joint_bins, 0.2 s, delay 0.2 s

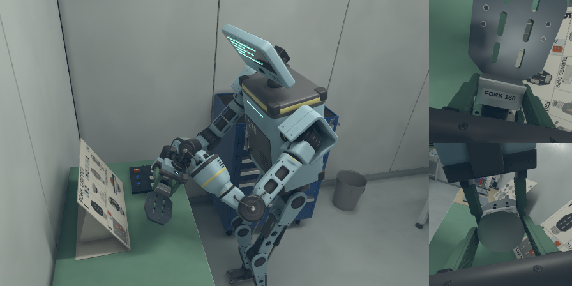R joints 47 4 -38 78 97 -39 -102, 540 113 168, 28 96 0, 80 -23 55, 66. L joints 59 21 -38 105 29 -103 118, 552 156 169, 50 -3 -87, 84 -24 49, 60. Torso joints 496. Camera 734 1199 1008, -30 -81 -51, -95 31 6

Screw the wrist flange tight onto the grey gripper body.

128 128 128 128 128 128 128 120 128 128 128 128 128 128 128 116 128
